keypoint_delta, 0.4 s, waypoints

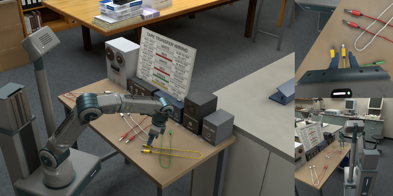R 3 1044 1285, -31 95 6, 20 0 98, 30. Base. Camera 1086, 0 53 85, 100 1 0

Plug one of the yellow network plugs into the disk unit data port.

R538547487424458524429457523 B500500500
